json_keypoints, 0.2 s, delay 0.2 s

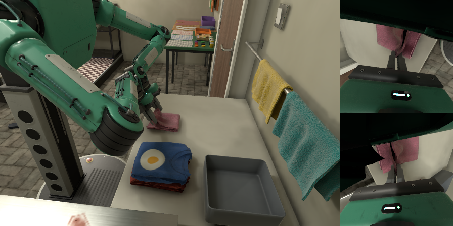R 421 -12 45, 51 0 -86, 86 0 51, 4. L 429 92 45, 53 1 -85, -85 -1 -53, 7. Base. Camera 561 -734 571, -8 83 -55, 99 11 3
{"right": {"points": [360.0, -11.5, 147.6, 411.1, -11.6, 38.3, 431.9, -11.5, 50.7]}, "left": {"points": [366.0, 90.3, 147.0, 417.5, 91.4, 37.8, 440.8, 91.6, 52.2]}, "base": [0.0, 0.0, 0.000]}

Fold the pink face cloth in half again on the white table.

{"right": {"points": [355.2, -11.5, 138.6, 411.7, -11.4, 32.3, 428.6, -11.3, 43.1]}, "left": {"points": [361.8, 91.0, 138.3, 417.1, 91.8, 31.1, 437.7, 91.8, 44.6]}, "base": [-0.1, 0.0, 0.000]}
